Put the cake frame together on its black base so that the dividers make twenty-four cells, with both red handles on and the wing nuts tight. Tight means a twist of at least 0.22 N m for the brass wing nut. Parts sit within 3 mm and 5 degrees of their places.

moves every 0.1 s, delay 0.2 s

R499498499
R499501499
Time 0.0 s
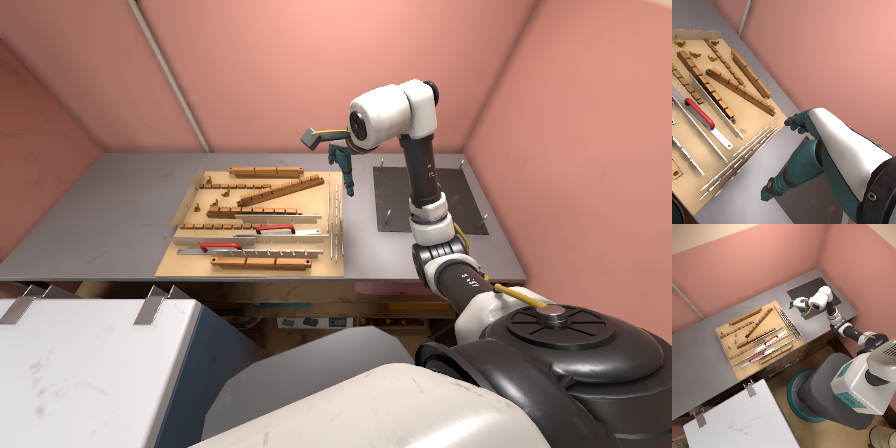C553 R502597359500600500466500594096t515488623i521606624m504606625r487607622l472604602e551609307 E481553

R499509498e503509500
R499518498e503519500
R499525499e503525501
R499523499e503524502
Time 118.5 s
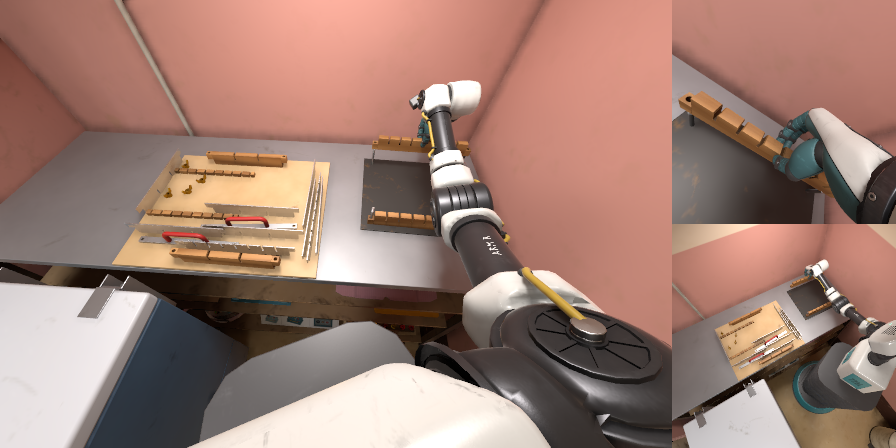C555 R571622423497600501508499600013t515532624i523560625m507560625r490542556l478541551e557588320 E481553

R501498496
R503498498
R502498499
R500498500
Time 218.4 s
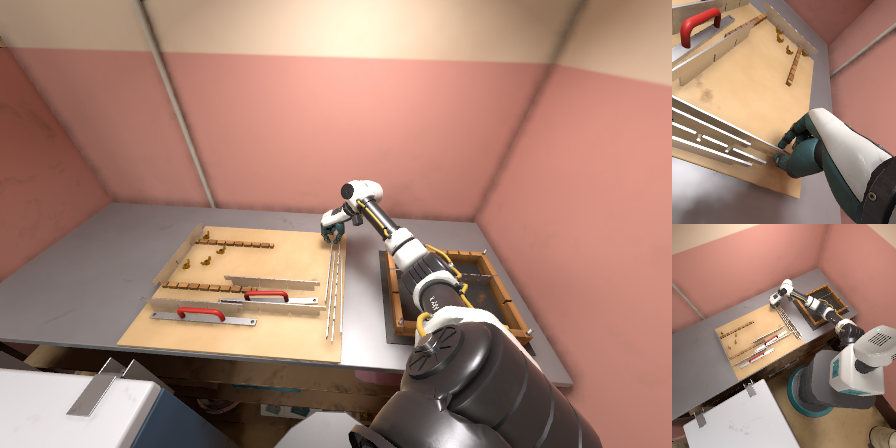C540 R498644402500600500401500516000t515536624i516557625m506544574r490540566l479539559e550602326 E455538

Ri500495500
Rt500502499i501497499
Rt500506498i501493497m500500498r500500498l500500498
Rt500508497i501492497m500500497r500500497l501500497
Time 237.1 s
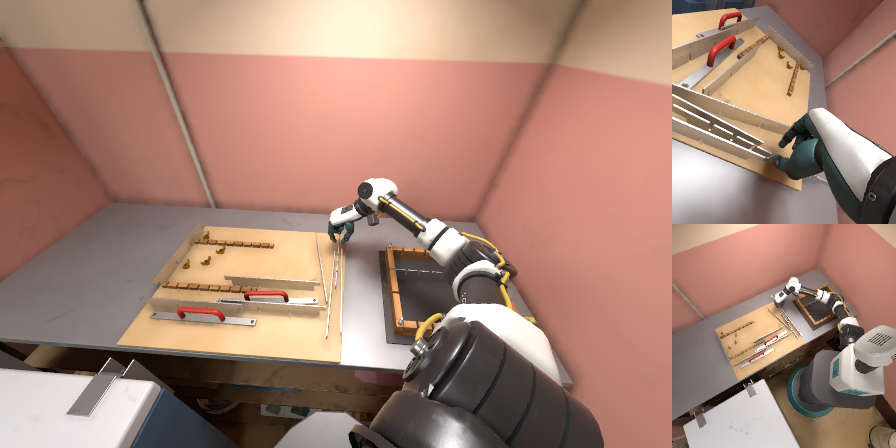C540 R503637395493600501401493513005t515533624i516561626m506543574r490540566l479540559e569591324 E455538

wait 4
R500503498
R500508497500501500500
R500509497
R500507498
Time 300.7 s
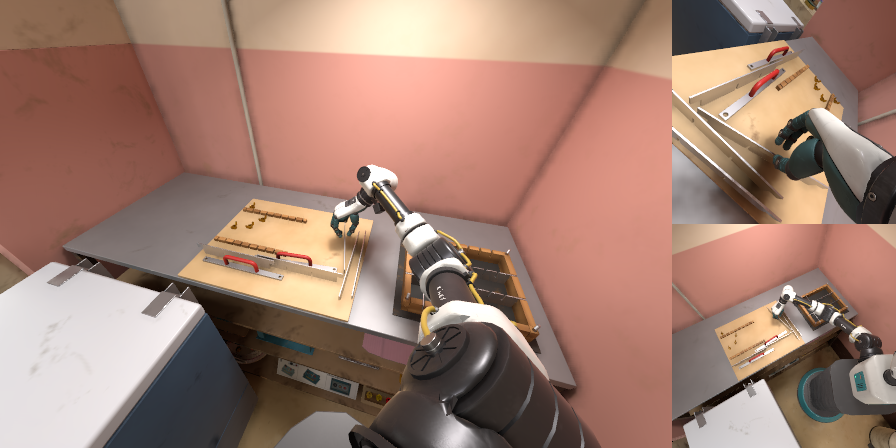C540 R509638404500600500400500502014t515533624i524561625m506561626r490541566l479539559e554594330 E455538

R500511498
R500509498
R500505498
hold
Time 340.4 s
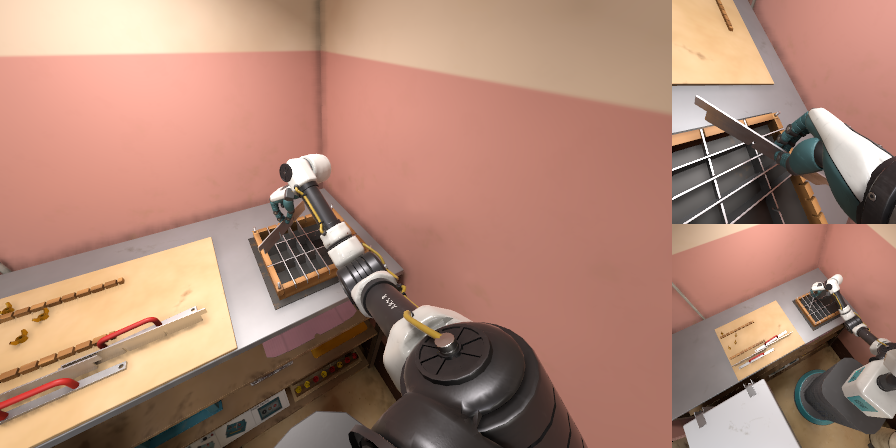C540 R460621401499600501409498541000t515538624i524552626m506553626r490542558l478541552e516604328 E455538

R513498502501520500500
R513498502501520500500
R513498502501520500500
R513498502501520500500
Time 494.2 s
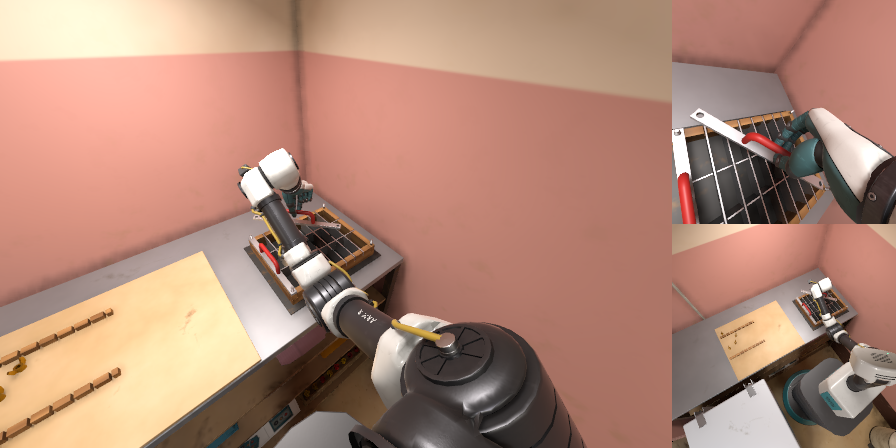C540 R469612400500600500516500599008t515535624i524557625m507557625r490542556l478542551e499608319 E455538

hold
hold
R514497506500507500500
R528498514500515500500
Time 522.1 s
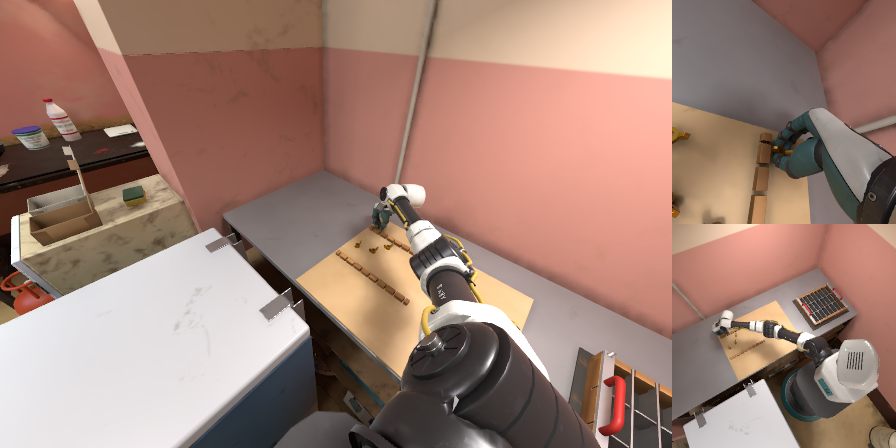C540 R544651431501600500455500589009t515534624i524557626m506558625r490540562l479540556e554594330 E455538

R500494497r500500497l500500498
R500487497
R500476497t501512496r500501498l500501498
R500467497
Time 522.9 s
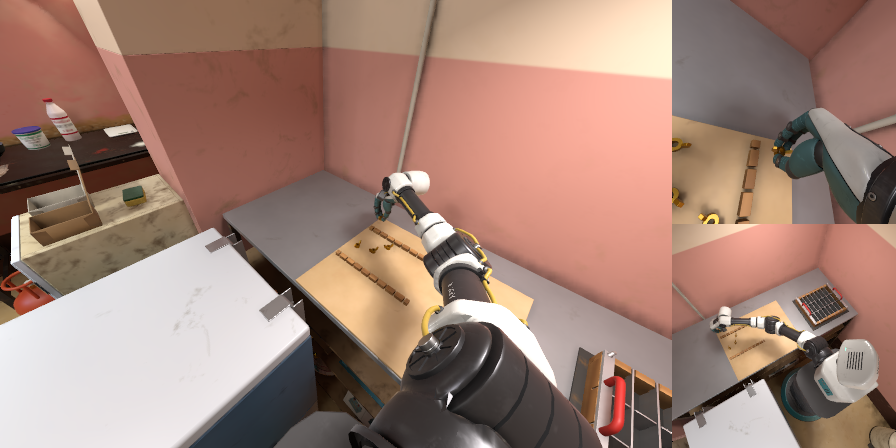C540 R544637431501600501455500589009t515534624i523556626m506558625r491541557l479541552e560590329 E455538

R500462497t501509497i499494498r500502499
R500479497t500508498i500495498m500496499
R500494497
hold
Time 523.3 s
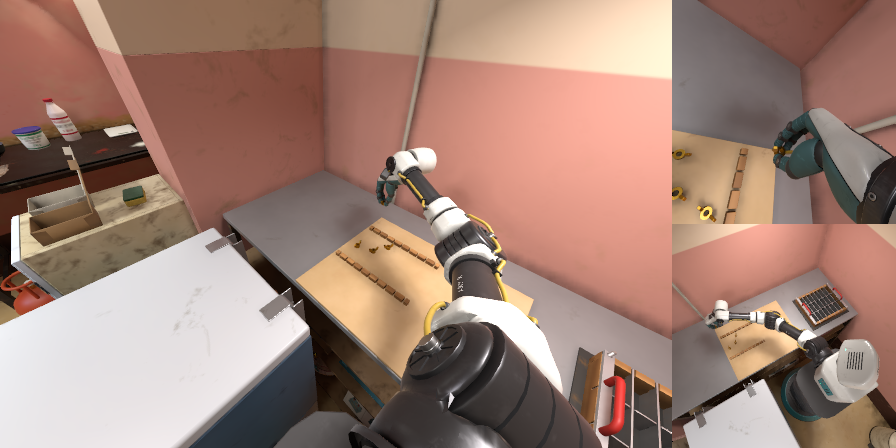C540 R544621431501600501455500589009t515534624i524556626m506558625r490542556l478541551e564583330 E455538

Ri499496499
hold
hold
B499500497
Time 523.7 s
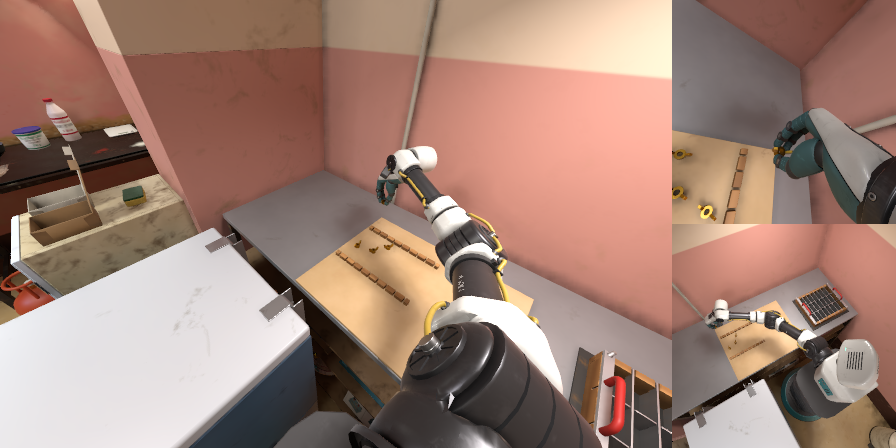C540 R544621431501600500455500589009t514534624i524556625m506558626r490543556l478541551e564583330 E455538

B496501490
B491502478
B486503466
B482504455
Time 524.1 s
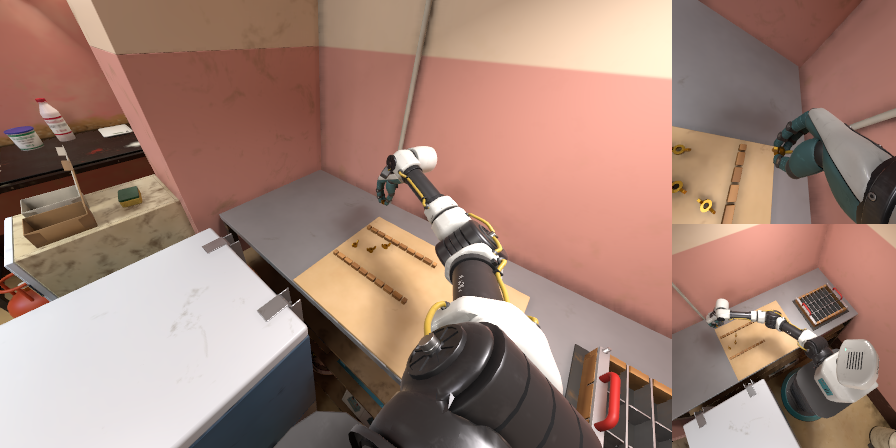C540 R544621431501600500455500589009t514534624i524556626m506558626r490543556l478541551e564583330 E455538

B478505446
B475506438
B472507430
B470508424
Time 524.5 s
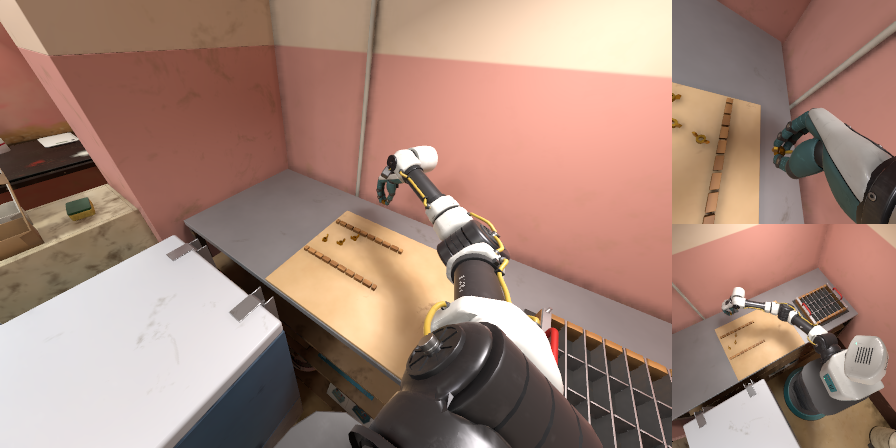C540 R545621431501600500455500589009t514534624i524556626m506558626r490543556l478541551e562582332 E455538

B469509422
B469509422
B468508421
R499498498 B469508422
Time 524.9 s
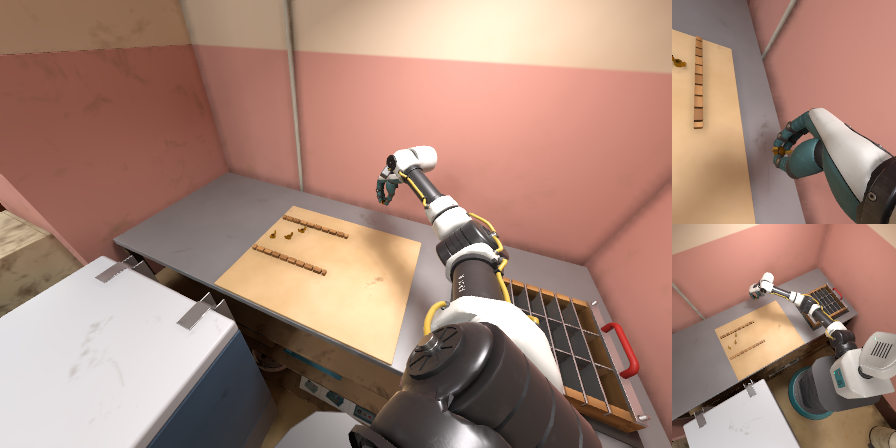C540 R544621431500600500455500589009t514534624i524556626m506558626r490543556l478541551e560583333 E455538

Rt502508498 B471508426
B473507433
B476506439
B480505449
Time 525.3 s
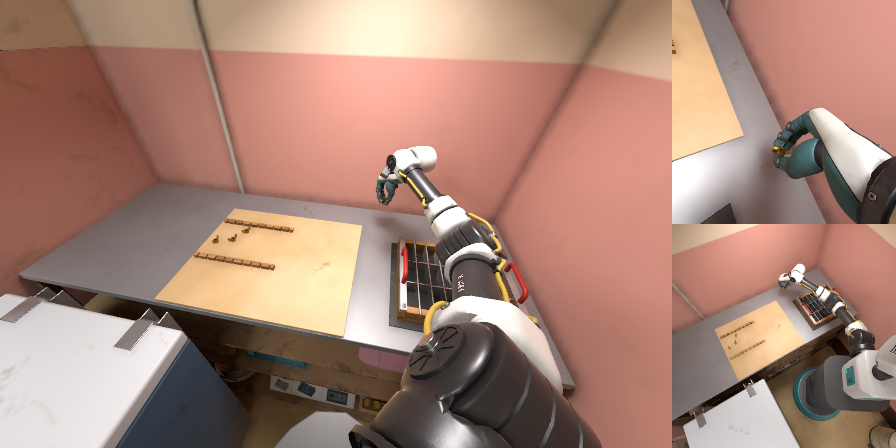C540 R544621431500600500455500589009t515534624i524556626m506558626r490543556l478541551e560583333 E454538

B484504459
B488503470
B493502481
hold
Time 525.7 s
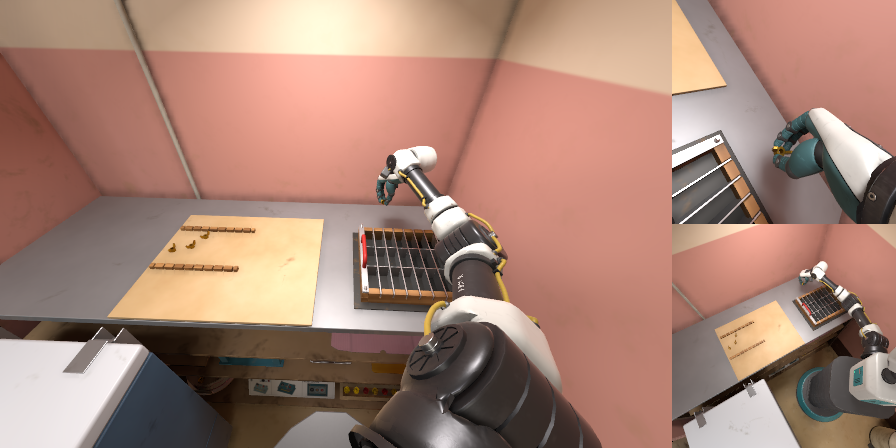C540 R544621431500600501455500589009t515533625i524556626m506558626r490543556l478541551e564583331 E455538

hold
R495499498 B500500500
R477499491500502499500
R458498483501503499500
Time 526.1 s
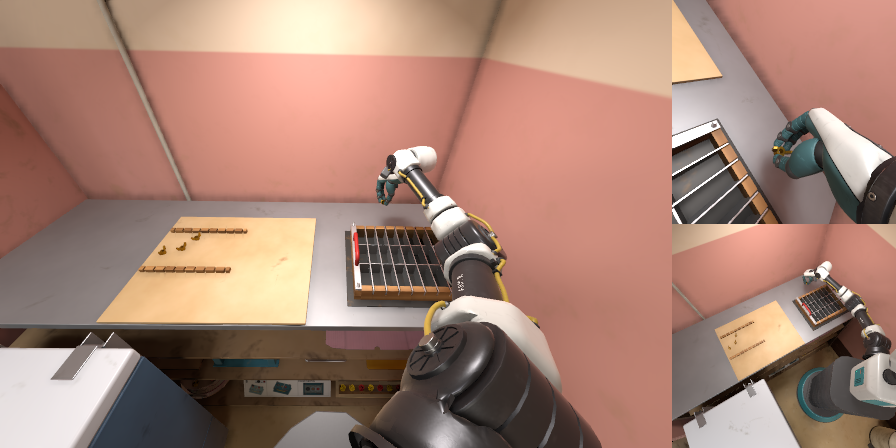C540 R544621431500600500455500589009t515533625i524556626m506558626r490543556l478541551e564583330 E455538

R446498479501504500500
R444500480500504500500t501509497i498494498m500495498
R450506483500504500500t501511497
R459513486500503500500t501512496i498493497m500494497
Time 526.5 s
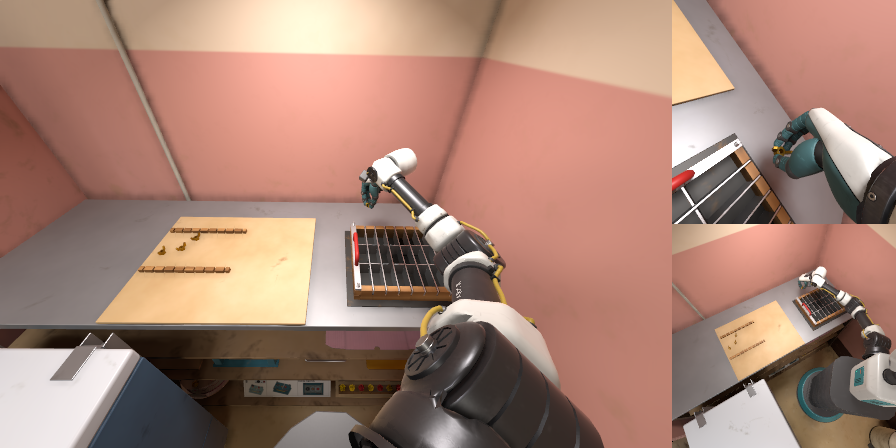C540 R527621425501600501459499591009t515533625i524556626m506558626r490543556l478541551e564587328 E455538

R477521491
R492523496t501508498i499495498m500496498
R500516498
Ri499496499
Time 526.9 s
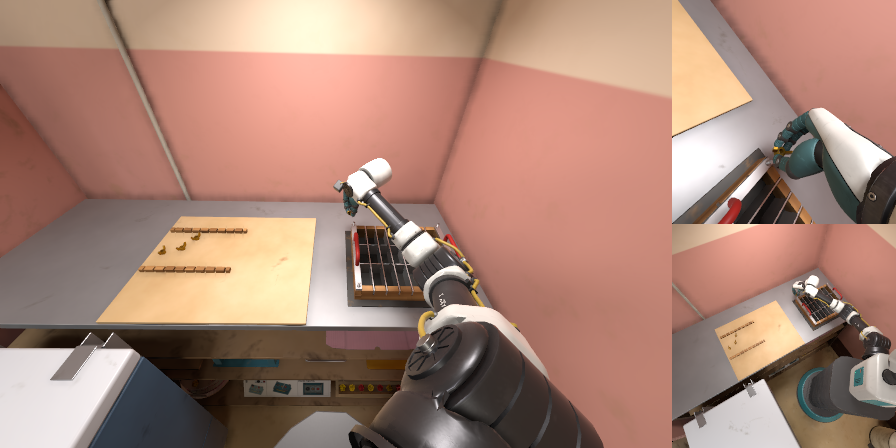C540 R514628421502600501462500593008t515533624i524555625m506557625r490543556l478541551e556598327 E455538

hold
R500498498
hold
hold
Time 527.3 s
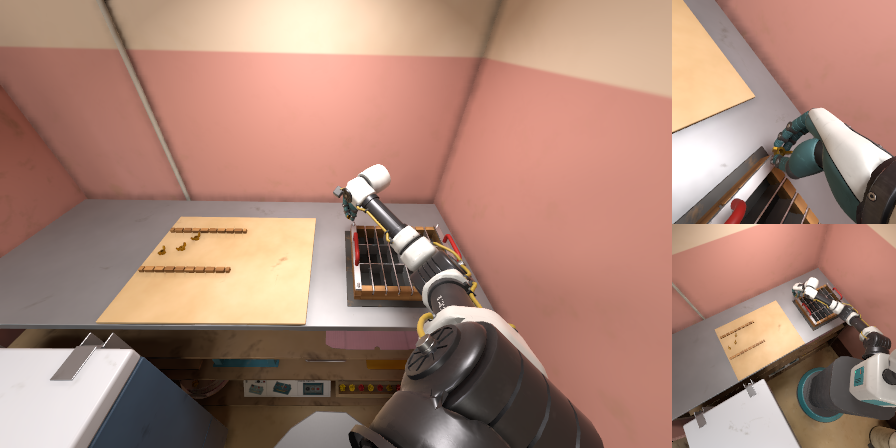C540 R514631421501600501462500592009t515533625i524556626m506557625r490543556l478541551e555600326 E455538

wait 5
R500498500
hold
hold
hold
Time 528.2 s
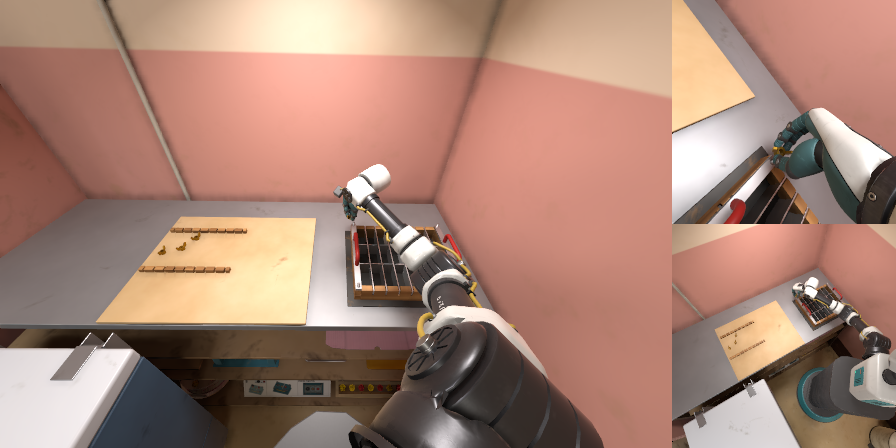C540 R514631421501600501462500592009t515533625i524556626m506557625r490543556l478541551e555600326 E455538

R503500497500500501500
R506502496500500502500t500509497i499495498
R508503496500500503500
R507503497500500503500
hold
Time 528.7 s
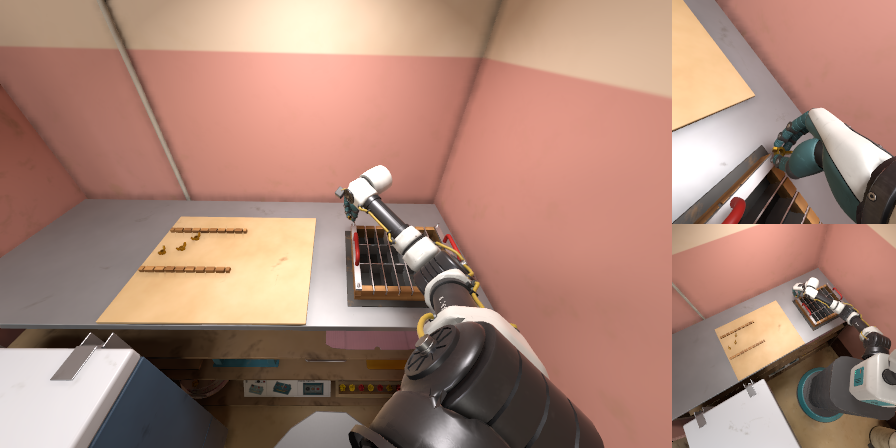C540 R515632421500600501462499592009t515533624i524556626m506557625r490543556l478541551e557599325 E455538

hold
hold
hold
hold
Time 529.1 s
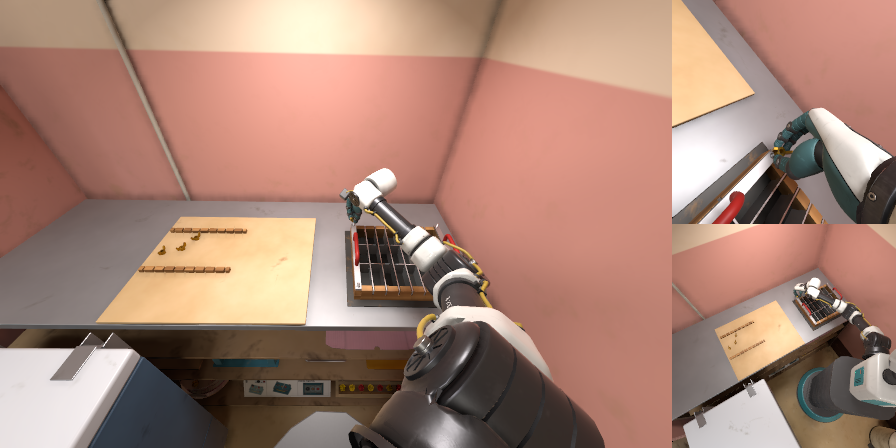C540 R517633420497600500462499592009t514533624i524555625m506558625r490543556l478541551e560598325 E455538

hold
R500500498501500499500
R499501498502500499500
R499501497
hold
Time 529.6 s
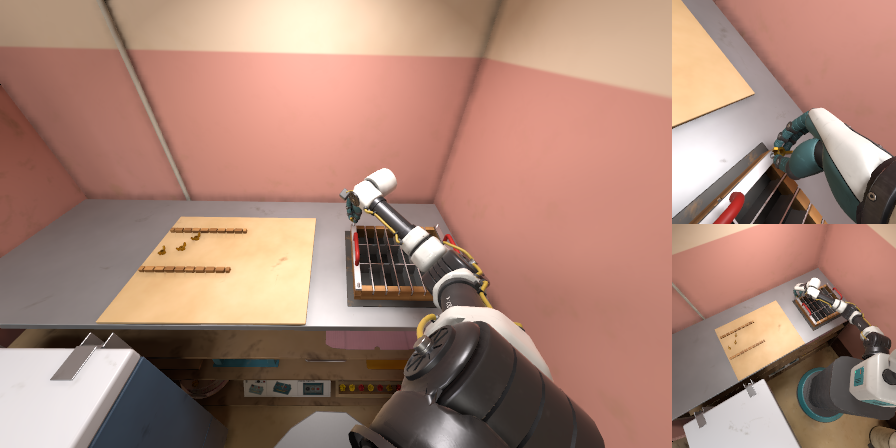C540 R517633420498600501462498592009t514533624i524555625m506558625r490543556l478541551e560598325 E455538

hold
R500499498
R501499498
R501499499
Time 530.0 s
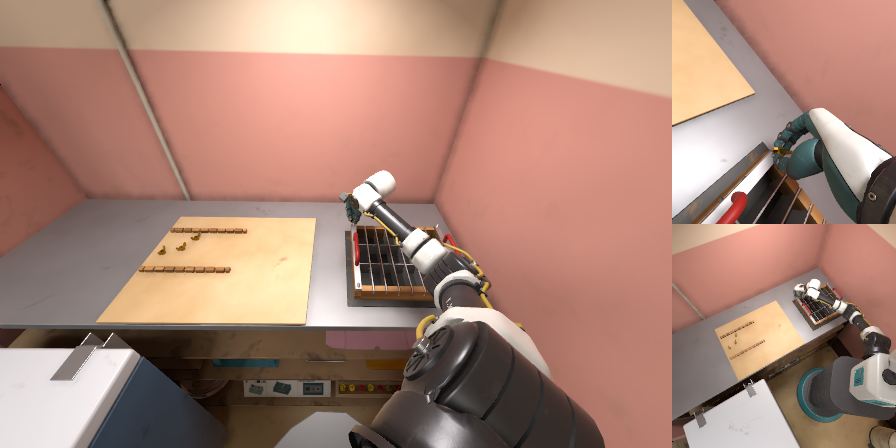C540 R517634420498600502462497592009t514533624i524555625m506558625r490543556l478541551e561599324 E455538

hold
R499500500
R498501499
R498503498
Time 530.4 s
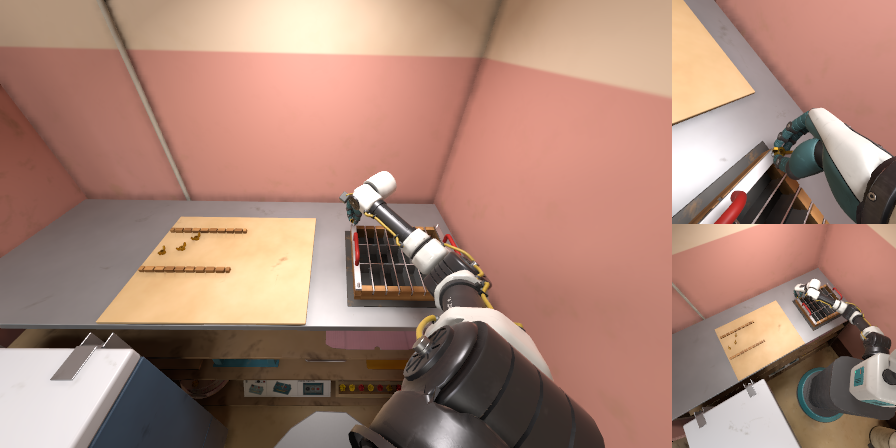C540 R517635420498600502462497592009t514533624i524555625m506558625r490543556l478541551e561599324 E455538

R499504498
R500504498
R500502498t502509498
Rt502510498
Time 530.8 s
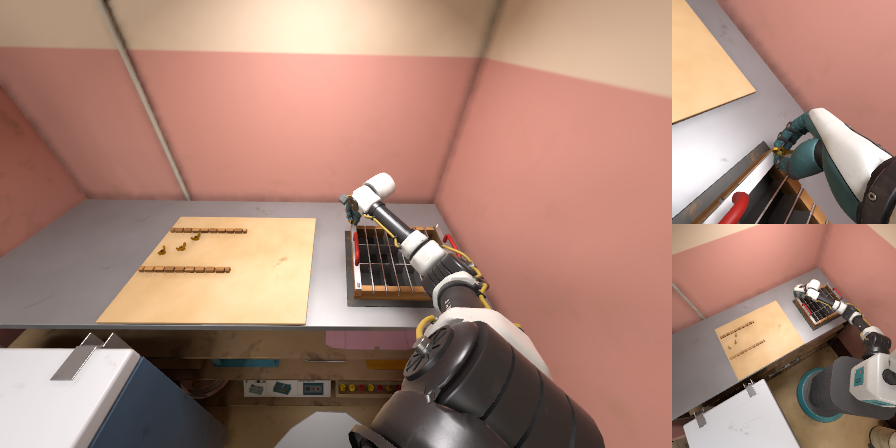C540 R517636420498600502462497592009t514533624i524555625m506558625r490543556l478541551e560600324 E455538

Rm500495498
Ri499495498
Rt502511497m500494497
Ri499494498
hold
Rt503512496
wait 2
Rt501506499i499497499m500497499
Rt500500501i500499500m500499500
Rt500498500i500502500m500502500
Rt500496500i500504500m500504500
Rt501491499i500513499m500510499r500499502l500499502
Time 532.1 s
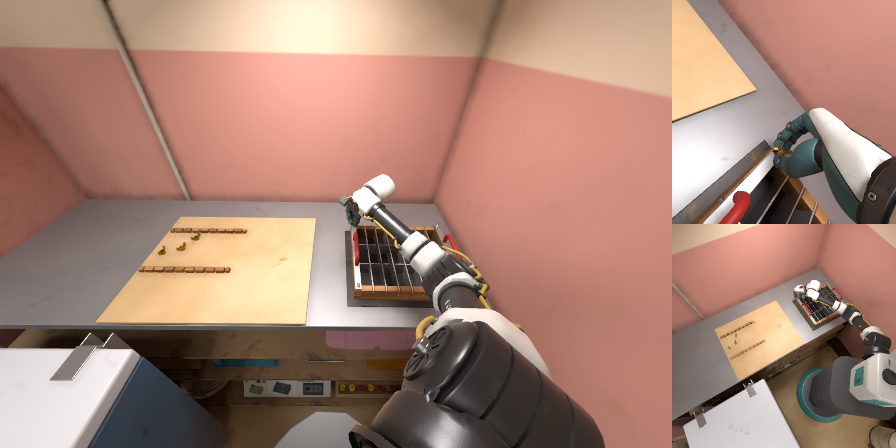C540 R517637420498600502462497592010t514532625i524556626m506559626r490543556l478541551e560600323 E455538

Ri500511500m500510500r500497503l500499504
Rt501496500m500506500r500498506l500499503
Rm500501500r500499504l501499505
R500494499t500501500
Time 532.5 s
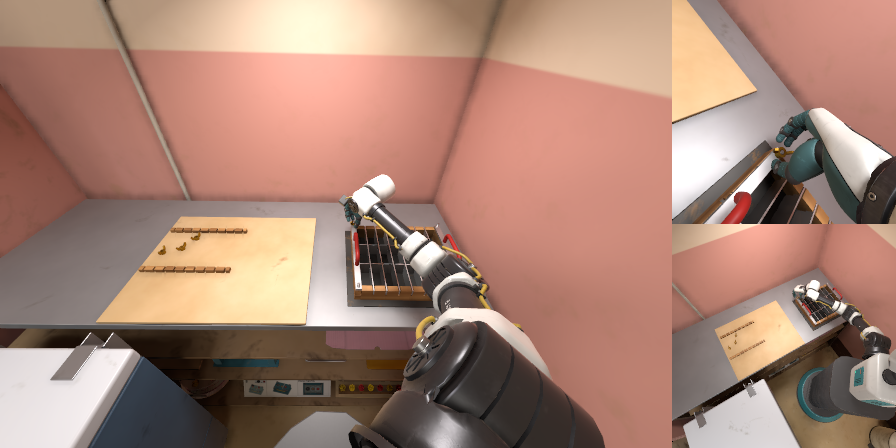C540 R517637420498600502462497592029t515524624i524567625m506569625r490541559l478540554e560600323 E455538

R500485499m500499500r500500502l501499504
R500470499r500500502l500500502
R500454498r500500502l500500501
R500456498r500500502
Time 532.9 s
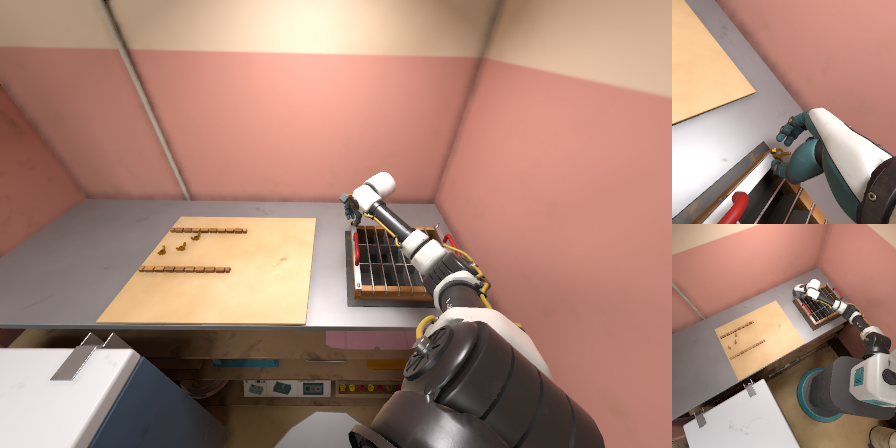C540 R517634420498600502462497592029t515525624i524568625m506569625r490540563l479539559e561599324 E455538

R500474498r500500502
hold
hold
hold
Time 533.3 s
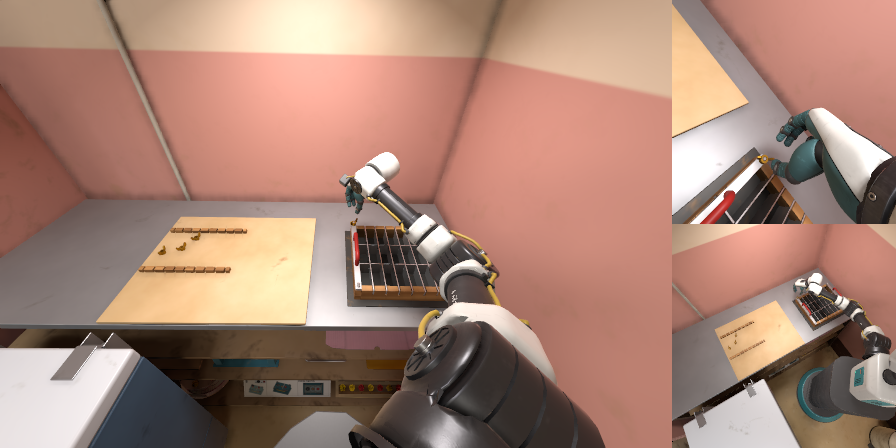C540 R517621420498600502462497592029t515525624i524568625m506568625r490540565l479539559e563593327 E455538

hold
hold
B502500503
B508501514
B516503528
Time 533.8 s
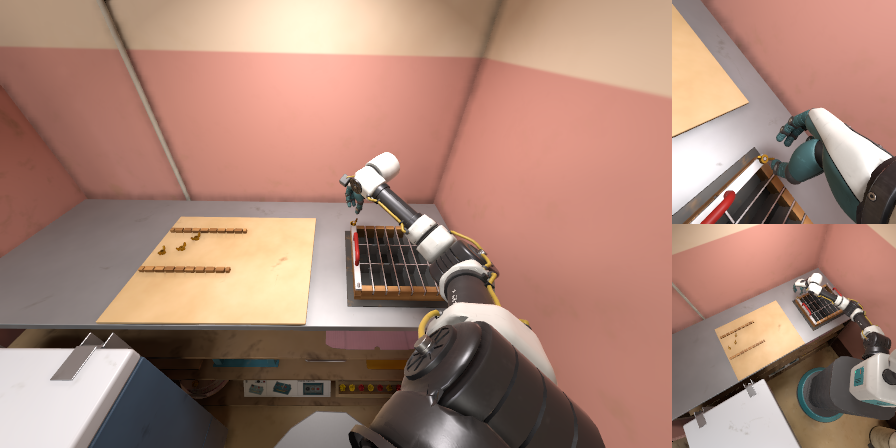C540 R517621420498600502462497592029t515525624i524568625m506568625r490540566l479539559e563593326 E455538

B524504543
B531506555
B537507565
B540508571
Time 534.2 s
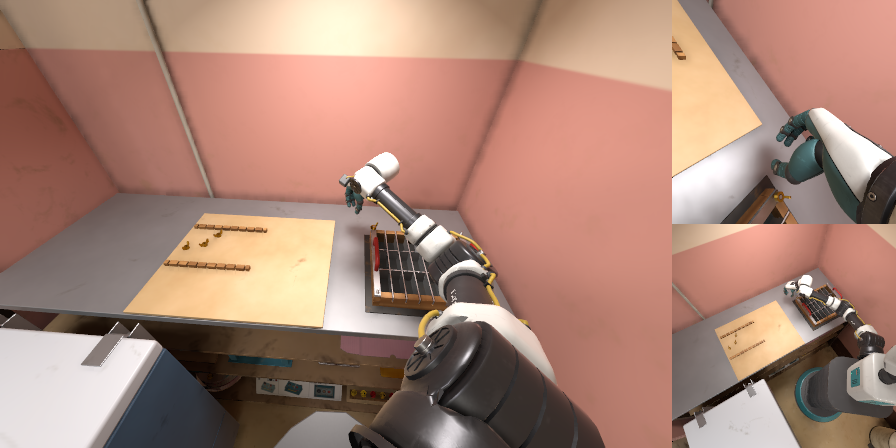C539 R516621420498600502462497592029t515525624i524568625m506568625r490540566l479539559e565593325 E454538

B541508574
B540509573
B539508570
B535507562
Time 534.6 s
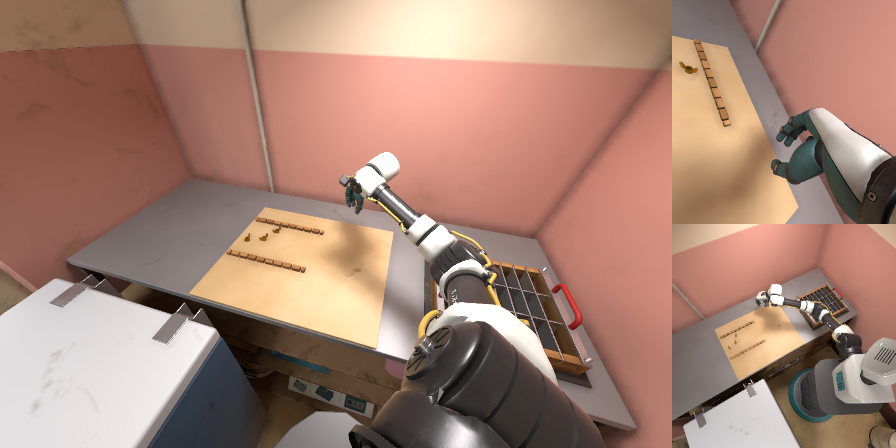C540 R516621419498600502462498592029t515525624i524568625m506568625r490540566l479539559e563593326 E455538

B529506553
B522504540
B514502526
hold
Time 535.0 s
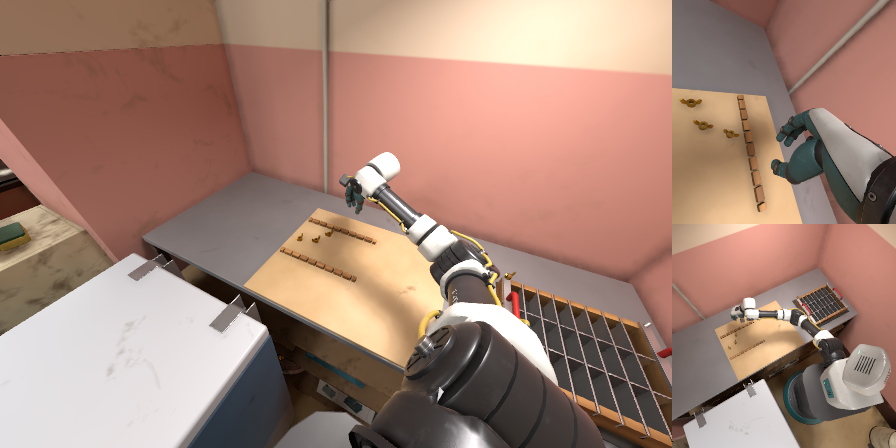C540 R517621419499600502462498592029t515525624i524568625m506568625r490540566l479539559e565592325 E455538

hold
hold
hold
hold
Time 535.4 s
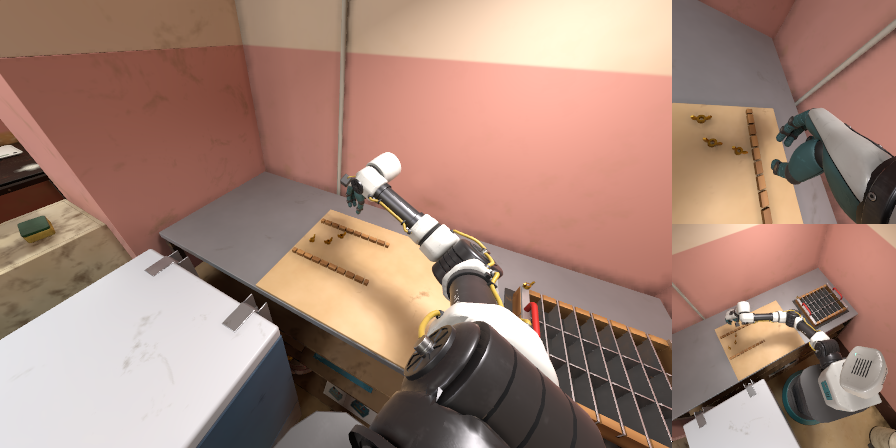C540 R517621420498600502462497592029t515525624i524568625m506568625r490540566l479539559e564592326 E455538

hold
hold
hold
hold
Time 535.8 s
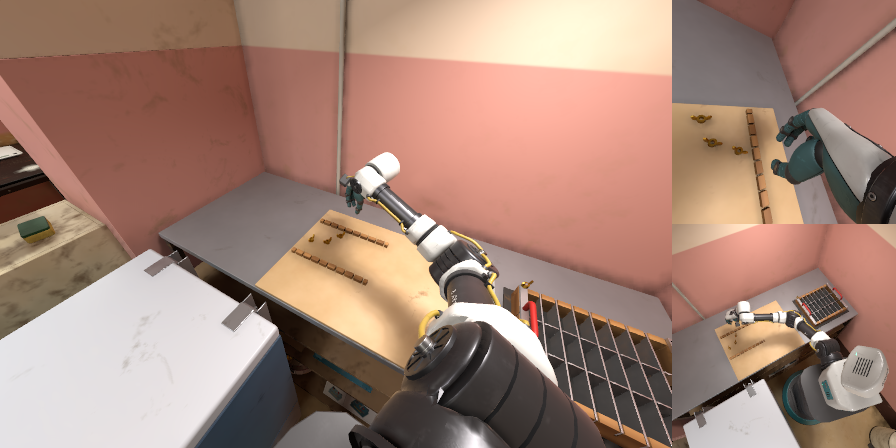C540 R517621420498600502462497592029t515525624i524568625m506568625r490540566l479539559e563593326 E455538

R485498495500492500500
R469498493500484500500
R459498491500479499500
R460497491499479499500
